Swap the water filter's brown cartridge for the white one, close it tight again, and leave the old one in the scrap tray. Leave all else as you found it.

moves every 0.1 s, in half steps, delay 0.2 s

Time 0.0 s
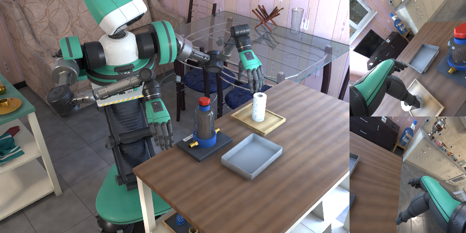C535 R482690489500600500533500406096t515488623i521606624m504606625r487607622l472604602e391664513 L568685566500600500466500594096t515512623i521394624m504394625r487393622l472396602e541696644

hold
B502499505
B506497518
B511495534
B516493549
B519491560
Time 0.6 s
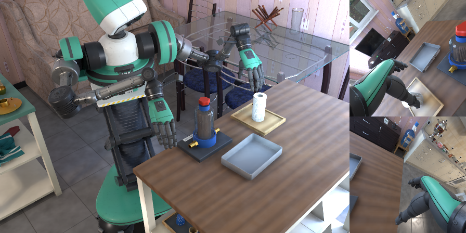C535 R488690490501600500538500408096t515488623i521606624m504606625r487607622l472604602e396664508 L570685571500600500461500592096t515512623i521394624m504394625r487393622l472396602e539696648

L501500498 B521491566
B522491567
B521491563
B518492555
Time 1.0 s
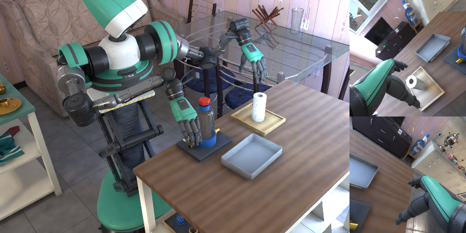C535 R508690493500600500553500415096t515488623i521606624m504606625r487607622l472604602e411664498 L575685586500600500447500585096t515512623i521394624m504394625r487393622l472396602e533696656

B514494542
B508496525
hold
hold
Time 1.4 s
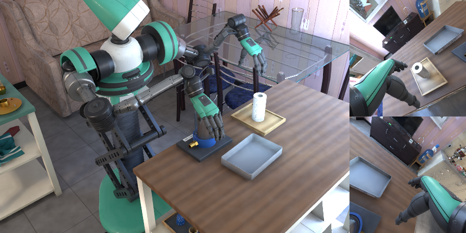C535 R525691498500600500564500424096t515488623i521606624m504606625r487607622l472604602e430664488 L578686601500600500435500576096t515512623i521394624m504394625r487393622l472396602e525696664

hold
hold
hold
R472500488500502500500 L491498491500510500500t500496501i500504501m500504500r500505500l500503502
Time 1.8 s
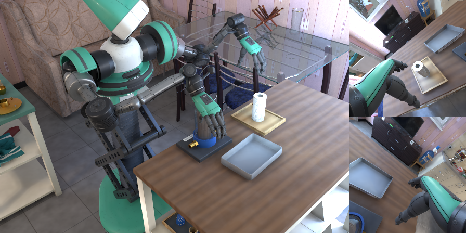C535 R525690499500600500565500424096t515488623i521606624m504606625r487607622l472604602e432664488 L577685602500600500434500575096t515512623i521394624m504394625r487393622l472396602e524696665

R443498480500504500500 L482494482500522500500t500490501i500510501m500510500r500510500l500507504
R424498473500504500500 L474492476500530500500t500489501i500507501m500512500r500511500l500508504
R417498469500504500500 L472492470500534500500t500494500i500505500m500505500r500505500l500504502
R415498468502504501500 L472492470500538500500t500499500i500501500r500503500l500503501
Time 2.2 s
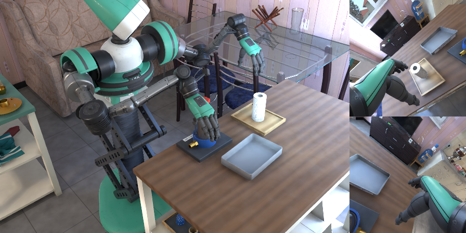C535 R516690495501600500563499423096t515488623i521606624m504606625r487607622l472604602e423665483 L574685598500600500445500584085t515503624i521403626m504403625r487402622l472402606e525695664

R417500469502506501500 L472492470500538500500t500491501i500506501m500502500
R417500469 L472494470500538500500t500499500i500501500m500502500l500499500
R415498468501504503500e418506490 L472494470500536500500t500493500i500502500r500501500l501500500
R415498468501506503500 L471492469498536499500t500503499i500499499
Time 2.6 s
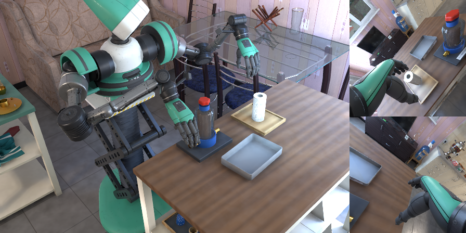C535 R498690488501600500561499421096t515488623i521606624m504606625r487607622l472604602e405666479 L568683592500600501471499596076t515497625i521407626m504406625r488405622l472404606e529692663

R415500468499506502500 L472492468499538502500l500501501
R416498467500504500500 L472492470499538502500t500504500
R415498468502504501500 L472492470500536500500
R417500469502506501500 L472492470500536500500
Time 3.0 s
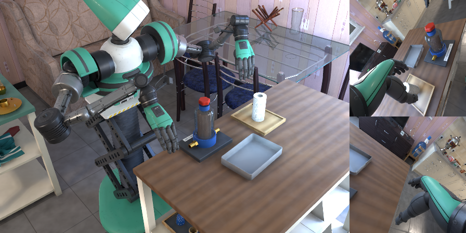C535 R479690481501600500558499418096t515488623i521606624m504606625r487607622l472604602e385666479 L562682585500600501499499600079t515499624i521406625m504406625r488406622l472404607e533687662

R417500469499506502500 L472492470499536502500
R417498469499506502500 L472494470499536502500
R417498469502504501500 L472494470498538499500
R415498468502504501500 L472492470498538499500
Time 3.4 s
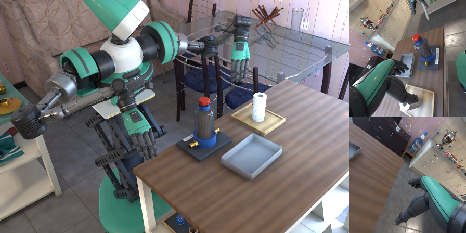C535 R463690475501600499555499416096t515488623i521606624m504606625r487607622l472604602e370664482 L557680579500600501523499597079t515500625i521406625m504406625r488406622l472406607e536682661

R415500468500506500500 L472492468499536502500
R417498469500506500500 L472492470499536502500
R417498469500506500500 L474494471499536502500
R418498467500504500500 L473494469500536500500
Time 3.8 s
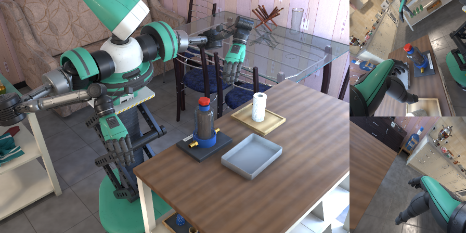C535 R445690469501600500552499414096t515488623i521606624m504606625r487607622l472604602e350658493 L551679572500600501549499587079t515500625i521406625m504406625r488406622l472406607e540672659

R416500467500504500500 L473492469500538500500
R415500468500506500500 L473492469500538500500
R415498468500506500500e460476570 L473492469500536500500e517502444
R417498469500506500500e469484565 L471492469500536500500e515484456
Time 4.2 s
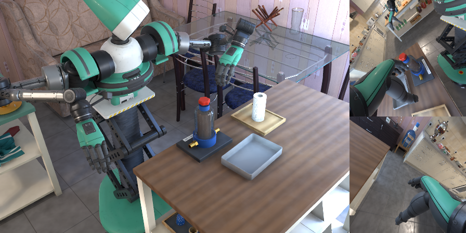C535 R427690462501600500549499413096t515488623i521606624m504606625r487607622l472604602e335649509 L545677565500600500572500570079t515500625i521406625m504406625r488406622l472406607e545674648

R419498470e475486559 L471492469498536499500e515478458
R429500473500504500500 L473494469499536502500e512480459
R442498477500504500500 L473494469499538502500e511476456
R466500487 L473494469500538500500e510476454
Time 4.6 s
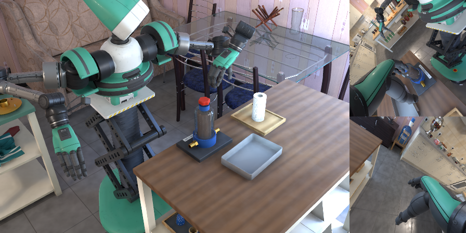C535 R408690454501600500545499411096t515488623i521606624m504606625r487607622l472604602e327644526 L538676558500600500589500545079t515500625i521406625m504406625r488406622l472406607e549671634

L473492469500536500500e507476454
L472492470500536500500e506474454
L472492470499538502500e503470454
L472492470499538502500e501468453
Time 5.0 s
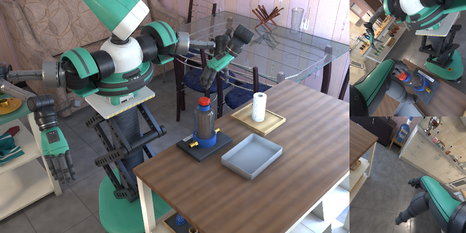C535 R404690453501600500544499410096t515488623i521606624m504606625r487607622l472604602e326644528 L533675552500600500598500521079t515500625i521406625m504406625r488406622l472406607e551667626

L473492469500536500500e498466454
L472494468500536500500e496468451
L472492470498536499500e493472447
L475494474498532499500e492474458
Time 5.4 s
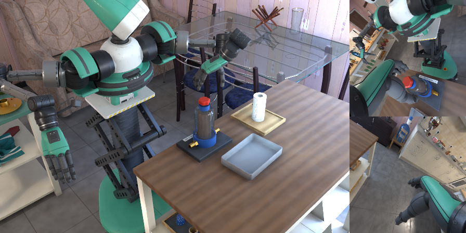C535 R404690453501600500544500410096t515488623i521606624m504606625r487607622l472604602e326644528 L527673545500600500600500493079t515500625i521406625m504406625r488406622l472406607e551660615

L480494478500526500500e492474467
L490496488500514500500e495482479
hold
hold
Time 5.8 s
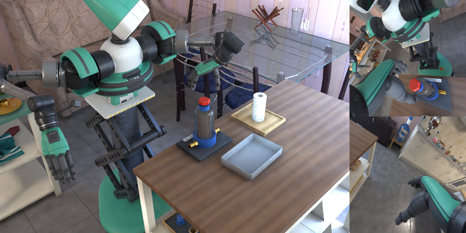C535 R404690453501600500544500410096t515488623i521606624m504606625r487607622l472604602e326644528 L522672540500600500596500471079t515500625i521406625m504406625r488406622l472406607e550654606

hold
hold
L498518499t500498500i500504500m500503500r500503500l500503501e502498505
L497538496t500492500i500510500m500508500r500509500l500509502e503498508
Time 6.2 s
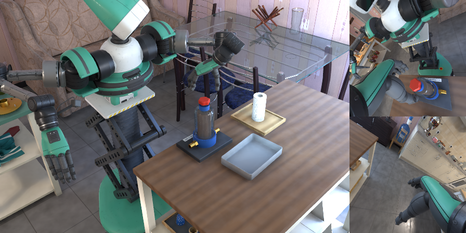C535 R404690453501600500544500410096t515488623i521606624m504606625r487607622l472604602e326644528 L522672540500600500596500471079t515500625i521406625m504406625r488406622l472406607e550654605

L497546496t500489500i500513500m500512500r500512500l500512501e503506508
L499544497t500489500i500513500m500512500r500512500l500510500e503512508
L501542498t500490500i500513500m500512500r500512500
L500534500t500490500i500512500m500512500r500512500l500507499
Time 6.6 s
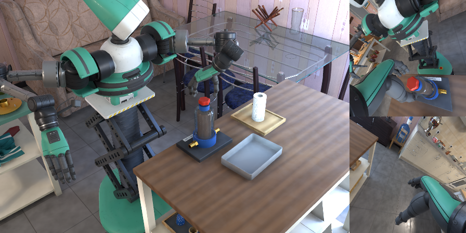C535 R404690453501600500544500410096t515488623i521606624m504606625r487607622l472604602e326644528 L522680539500600500596500471061t515492625i521417625m504415625r488416622l473418611e550654607

L500520500t500490500i500505500m500511500r500507500l500504500
Lt500495500i500501500m500501500r500505500l500504500
Lt500494499i500504499m500502499r500503500l500504500
L503502499t502479494i499513497m500506497
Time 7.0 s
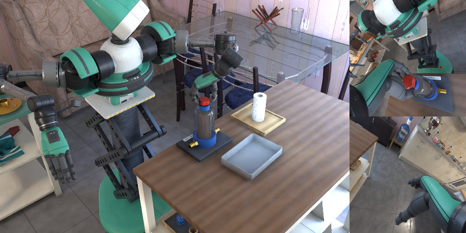C535 R404690453501600500544499410096t515488623i521606624m504606625r487607622l472604602e326644528 L521685539500600500596500471039t515480625i521427625m504426626r488428622l473425609e550657608

Lt503465487i499521494m500511496l500502500
Lt503465486i499522493m500512496
L500500500500498500500t503467487i499524493m501516496r500503500l500502500
L500500500500490500500t502476492i499520495m501514497r500505500l500504500
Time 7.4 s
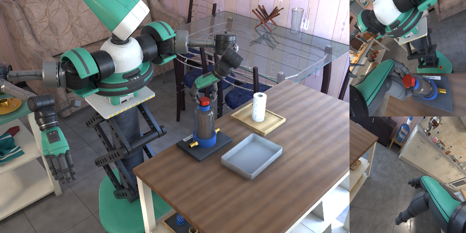C535 R404690453501600500544500410096t515488623i521606624m504606625r487607622l472604602e326644528 L522686539500600500596500471035t516476624i521428625m503425625r488431622l473429609e550657608

L498500499500480500500t502474492i499521495r500504500
L500500500500472500500t502471490i499522494m501514496
L501500498500460500500t502468489
L501500498500432500500t502470490i499520495m501513497r500505499e507496562
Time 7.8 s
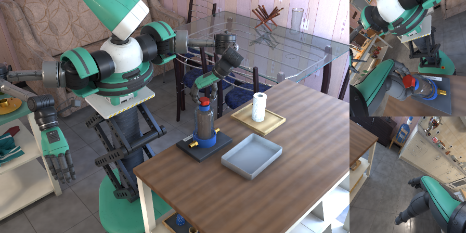C535 R404690453501600500544500410096t515488623i521606624m504606625r487607622l472604602e326644528 L521686539500600500598500481035t516477624i521429625m504427625r488435622l473432609e551657610

L501500498500412500500t502473492i499519495m500512497r500504499
L501500498498436499500t501476493i499518496
Lt501478494i499516496m500511497r501500500
Lt501480494m501510497
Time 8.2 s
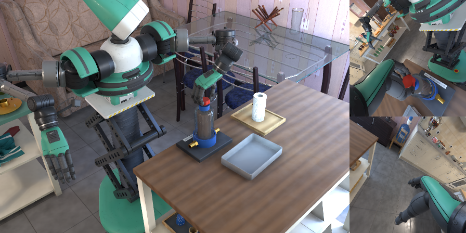C535 R404689453501600500544499410096t515488623i521606624m504606625r487607622l472604602e326644528 L521686539500600500596500529035t516477624i521429626m504426626r487436622l473433609e552657621

Lt500482496i500514497
L503500499500498500500t500483496m501509498r500501500
L503502499500490500500t500480495i499515496
L500502500500476500500t500479494
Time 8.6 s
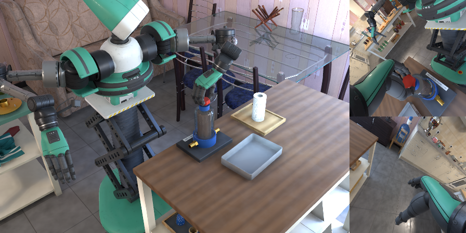C535 R404690453501600500544500410096t515488623i521606624m504606625r487607622l472604602e326644528 L521686539500600500594500534035t516478624i522429626m504427625r488436622l473433609e552657624

L498502499501444498500t500478494
L498502499501412498500t501476493i499515496m500510497
L499502497500396500500t501474492i499516496e490482573
L499502497500394500500
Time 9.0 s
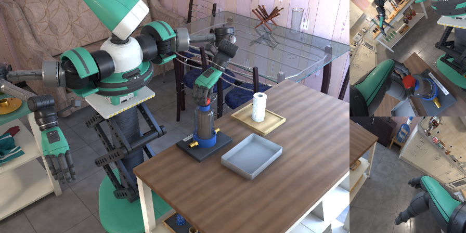C535 R404690453501600500544500410096t515488623i521606624m504606625r487607622l472604602e326644528 L520686539500600501580500560035t515478624i521430625m504427626r488436622l473433609e552657629

L501502498500394500500
L502502496500394500500
L502502496501394498500
L502502496501394498500t502476493
